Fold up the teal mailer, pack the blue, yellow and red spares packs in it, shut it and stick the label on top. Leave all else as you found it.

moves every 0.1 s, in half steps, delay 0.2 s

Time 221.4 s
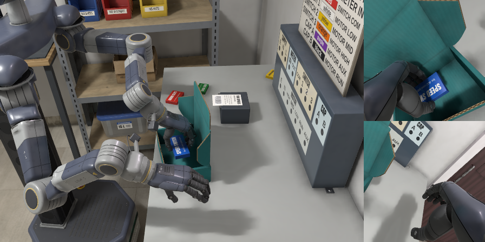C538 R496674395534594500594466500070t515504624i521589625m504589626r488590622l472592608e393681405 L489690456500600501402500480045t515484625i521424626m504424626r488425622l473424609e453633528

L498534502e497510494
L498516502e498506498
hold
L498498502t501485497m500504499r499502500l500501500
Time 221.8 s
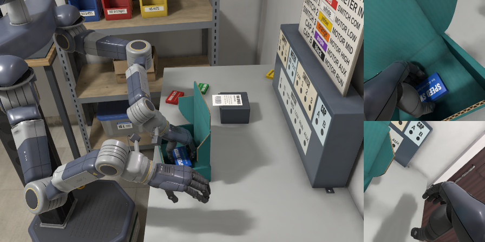C538 R495674395534594500594466500070t515504624i521589625m504589626r488590622l472592608e393681405 L489700456500600501402500480045t515484625i521424626m504424626r488425622l473424609e452637528

hold
Lt501489498i500506499m500503499r500502500
Lt500497500i500502500m500501500r501501500
Lt500501500i500499500m500499500r501499500l500498500
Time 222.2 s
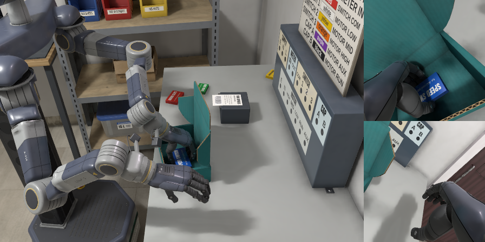C538 R496674395534594500594466500070t515504624i521589625m504589626r488590622l472592608e393681405 L490700456500600500402500480045t515484624i521424626m504424626r487424622l473425609e452637528

Lt499502500i500498500m500498500r500498500l500497500
Lt499503500i500497500m500496500r500496500l500495500
Lt500504500i500496500m500495500r500495500l500495500
Lt500508500i500491500m500491500r500490500l500489500
hold
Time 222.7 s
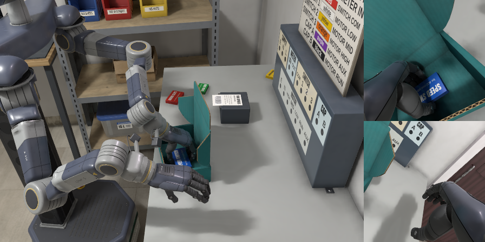C538 R496674395534594500594466500070t515504624i521589625m504589626r488590622l472592608e393681405 L490699456500600500402500480051t515487624i521421626m504421626r488421622l473420609e452637528

Lt500504500
Ll500499500
hold
hold
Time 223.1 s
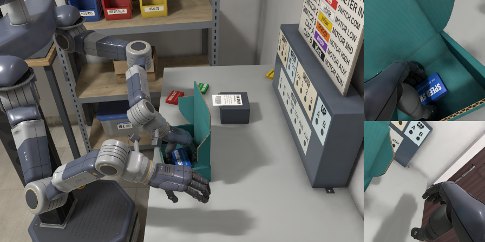C538 R496674395534594500594466500070t515504624i521589625m504589626r488590622l472592608e393681405 L490699456500600500402500480066t515494624i521413626m504413626r488413622l473410609e452637528

L496494503
L494470501
L492440501
L485416507
L474408513e508452513
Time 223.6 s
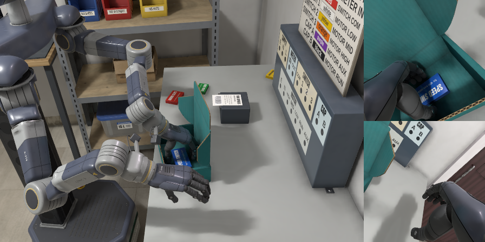C538 R496674395534594500594466500070t515504624i521589625m504589626r488590622l472592608e393681405 L489693455500600500402500480066t515494624i521413626m504413626r488413622l473410609e453634528

L458424524e510458521
L441448535e510472531
Re504502497 L430466553e514484542
L427476570e515490552
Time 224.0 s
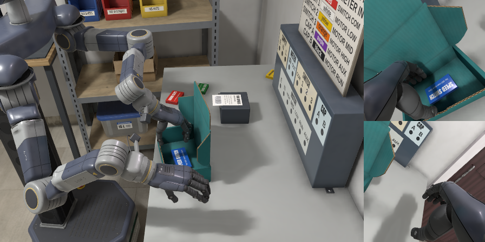C538 R495674395534594500594466500070t515504624i521589625m504589626r488590622l472592608e393681405 L480677460500600500402500480066t515494624i521413626m504413626r488413622l473410609e455625533

L446480583e516486564
L466488594e512466577
L476490602e506444590
L479492607e502456599
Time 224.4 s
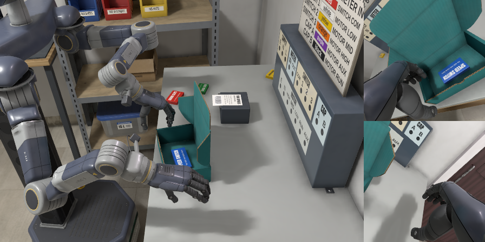C538 R495674395534594500594466500070t515504624i521589625m504589626r488590622l472592608e393681405 L469673477501600500402501480066t515494624i521413626m504413626r488413622l473410609e458621548

L481492607e494462601
L481494607e484460601
L485494606e476470604
L491494605500502500500e467484610
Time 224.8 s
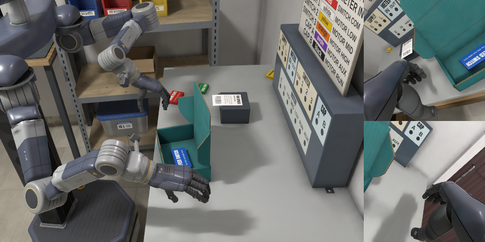C538 R496674395534594500594466500070t515504624i521589625m504589626r488590622l472592608e393681405 L465671497500600500402500480066t515494624i521413626m504413626r488413622l473410609e458613564

L496494604500504500500e456490616
L500494604500504502500e446504619
L507494604500506502500e433526624
L511496606500506500500e418540622
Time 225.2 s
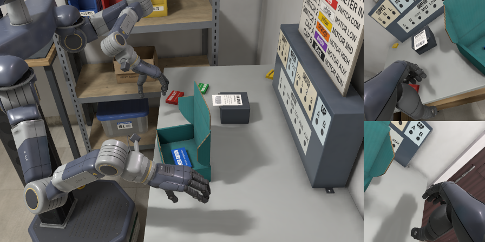C538 R496674395534594500594466500070t515504624i521589625m504589626r488590622l472592608e393681405 L464670523500600500402500482066t515494624i521413626m504413626r488413622l473410609e447609595

L517496607500506500500e403542613
L521496606500508500500e390544599
L527496605500510500500e381542586
L529496605500510500500e382532566
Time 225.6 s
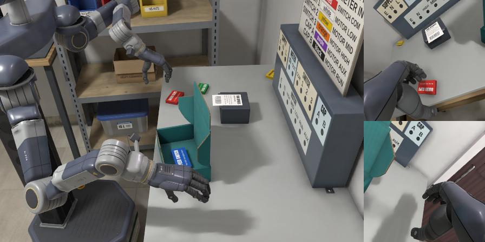C538 R496674395534594500594466500070t515504624i521589625m504589626r488590622l472592608e393681405 L467669545500600500401500488066t515494624i521413626m504413626r488412622l473410609e426618620

L533496606502510498500e389526549
L532498598502510498500e408522531
L519498560e450514515
L506498519
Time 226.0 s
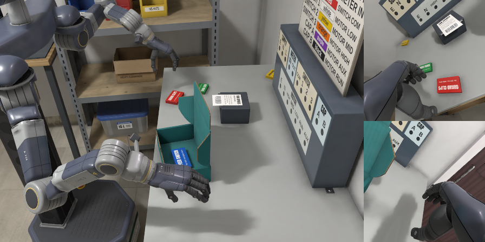C538 R495673395534594500594466500070t515504624i521589625m504589626r488590622l472592608e393681405 L474669568500600500400500495066t515494624i521413626m504413626r488412622l473410609e402624631

hold
L498500498
hold
hold
